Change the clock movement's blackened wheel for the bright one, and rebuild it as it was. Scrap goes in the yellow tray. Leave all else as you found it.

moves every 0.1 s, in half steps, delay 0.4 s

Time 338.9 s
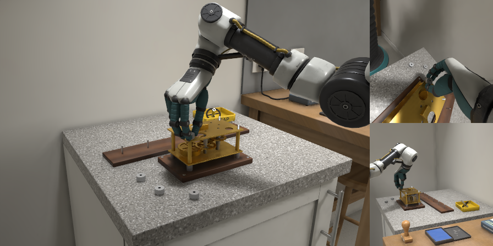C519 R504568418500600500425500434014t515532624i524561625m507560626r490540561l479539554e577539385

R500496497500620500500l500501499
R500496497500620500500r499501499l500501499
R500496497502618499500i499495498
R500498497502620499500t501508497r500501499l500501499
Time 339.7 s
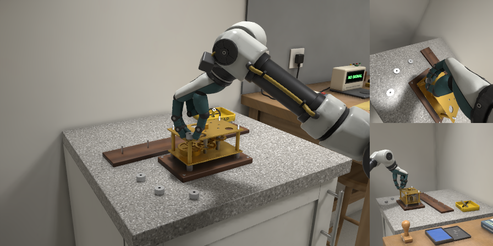C519 R504568418499600499430500572013t515533624i524561625m506559625r490542557l478542551e578555357

R500496497503618498500
R500496497502608499500t501507498i499497499m500497498r499501499
R500494497500588500500t501509498
Rt500504499i500498500m500498499
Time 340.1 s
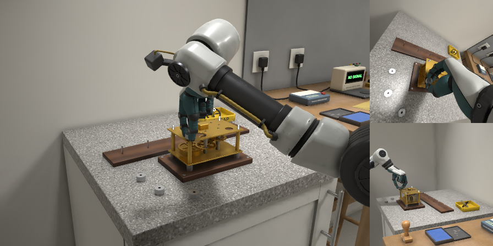C519 R504568418500600499500501600013t515532624i524560624m506559625r490542556l478542551e562551347

R502494499502496499500t501500500i501500500m500499500r501499501
R503496498500444500500t500498500i500502500m500501500
R502496496500408500500t500498500m500502500
R503496498500390500500
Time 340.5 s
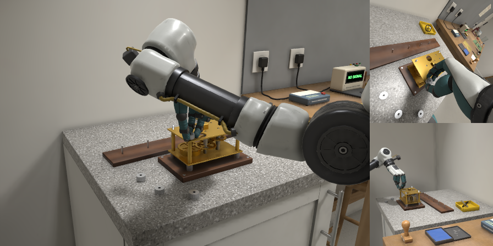C519 R504568418500600500555501583013t515532624i524561625m506560625r490543556l478542551e551544350

R502498499501384502500t500501500
R502498499501382502500t500501500
R500496497501382502500
R500496497500380500500
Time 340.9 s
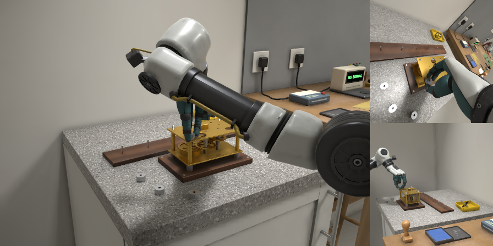C519 R505568418500600499509501600018t515530624i524563625m506561625r491542557l478542551e560550347

R499496498500382500500
R500496497500382500500
R500496497498380501500
R500498497498380501500m500502500r500500501l500499501
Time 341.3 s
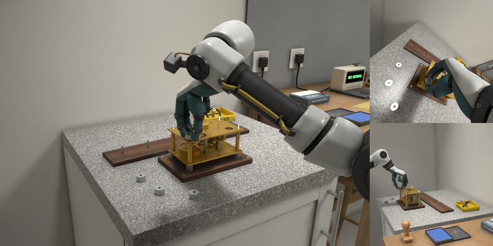C519 R505568418500600500436500577017t515530624i524563625m506561625r491542557l478542551e575555355

R502498499498382501500m500502500
R500496500498382501500m500502500l500500501
R500494500497382500500
R499494498497392500500t500504501i500502501m500496501r499499509l501498508
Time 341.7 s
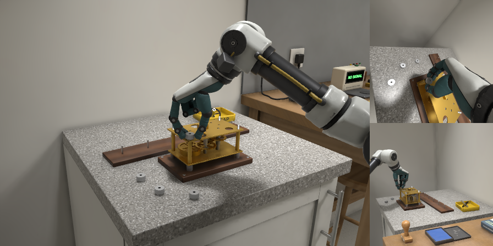C519 R504568418501600501401501511018t515530624i524563625m506562625r491542557l478542551e587550374

R499494496498410501500m500496500
Rt500504500m500495500
R502496496500504500500i500498500m500499500r500500502
R503498498499556498500t500508497i499496499m500498499r500500499l500500499
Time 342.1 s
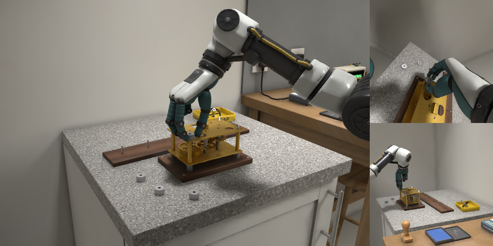C519 R504568418500600500420501440018t515531624i524564625m506563625r491541559l478541553e579540385

R503498498500592500500t500512496i499494498m500496498r500500497l500500497
R502496496500610500500t501512496m500494497l501500497
R501496494500618500500i499495499r500500497
R499496496500618500500m500493497r500500497l501501498
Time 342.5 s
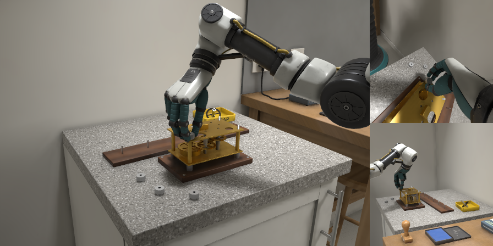C519 R504568418500600500425500434015t515533625i524563625m506561626r490541566l479539559e577539385

R499496496501620502500t503510497l501500498
R499496496503620500500r500500497l500500498
R499496496502620499500m500495498l500500498
R499496496502620499500r500501497l500500498
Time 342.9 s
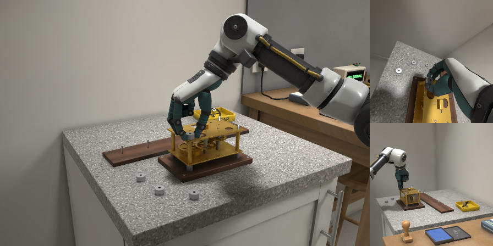C519 R505568418501600499400501501013t514535624i523563625m506561625r490541562l479540556e588549376

R499496498502620499500
R499496498502620499500r500501498l500501498
R499496498502622499500
R499496498502620499500r500501498
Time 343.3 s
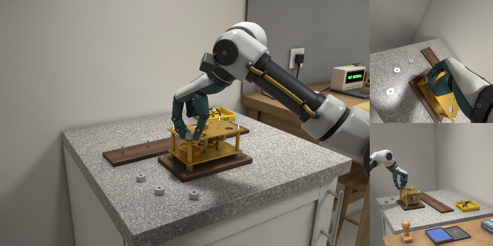C519 R505568418500600499430501571013t515534624i523563625m506560625r490541559l479540553e578555357

R499496498500622497500
R499494498500610497500l500501499
R499494498503590498500
R500494500503560498500
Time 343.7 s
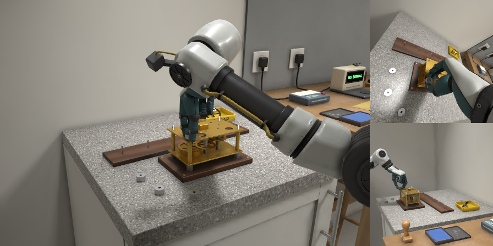C519 R505568418499600499500501600013t515534624i523562625m506560625r490542557l478541551e562551347

R502494499502532499500
hold
hold
hold
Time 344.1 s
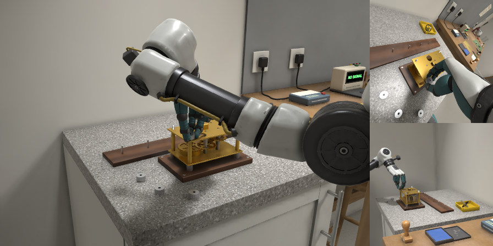C519 R504568417500600500556500583013t515533624i523562625m506560625r490542556l478542551e551544350

R502494499500476500500t501506498i500498499m500498499
R502494499500450500500t499500500i500499500m500499500
R502496499500418500500t500498500i500502500m500502500
R502496499500398500500t500497500i500504500m500504500
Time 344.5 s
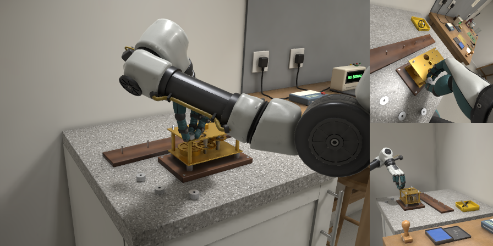C519 R504568417500600500560500580013t515533624i523562625m506560625r490542556l478542551e550543351

R502496499501386502500
R502496499501384502500i500501500
R502496499501382502500t500499500m500502500r500499502l500499501
R500498497500380500500r500499504l500499503
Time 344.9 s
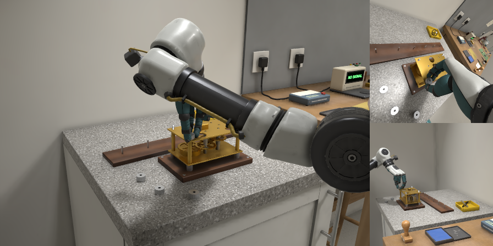C519 R504568418500600499518501598018t515531624i523564625m506562625r490542556l478542551e558549347

R500498497500382500500l501498506
R500498497500382500500t500499500r500499506
R500496497500382500500l500500502
R500496497498380501500r500499504l500500502
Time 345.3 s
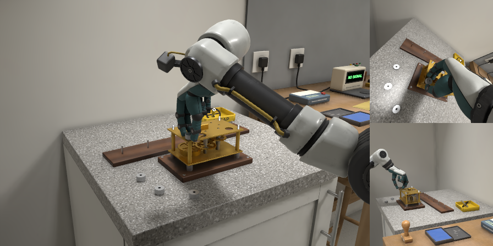C519 R505568418500600500445500583021t515529624i523565625m506565625r490541558l478541552e573555353

R500496497498380501500
R502498499497382500500r500500502
R500498500497384500500l500500502
R499496498497386500500t500505500i500496500m500495500
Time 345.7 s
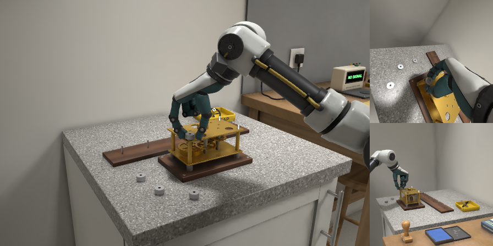C519 R504568418501600501402501520022t515528624i523565625m506565625r490540564l478540556e586551371

R499494498498400501500
R499494496498426501500t500505500i500495500m500495500
R500496497500478500500t499500500i500495500m500501500
R503496498500530500500t500504499i500498499m500499499
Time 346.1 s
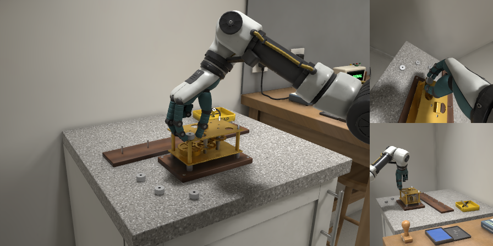C519 R505568418501600501415501447020t515529624i523564625m506564625r490540566l478539559e581542384

R504498499500576500500t500511497i499497498m500496498r500500498l501500499
R503496498500602500500t501513496i499496498m500495498r500500497l501500497
R502496496500616500500i499495498m499494498
R499496496500618500500t502511496i499493498m499493497r500500497
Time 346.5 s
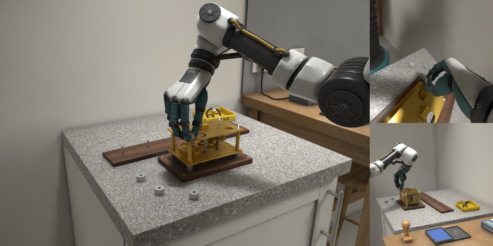C519 R504568418500600500429500430015t515531625i524561626m506561625r490540566l478539559e576539386

R499496496501620502500t502512496i499492498m499492497r500500497l500500498
R499496496503618500500t502513496l500500498
R500496497502618499500r500500497l500501498
R500496497500618500500l501501498
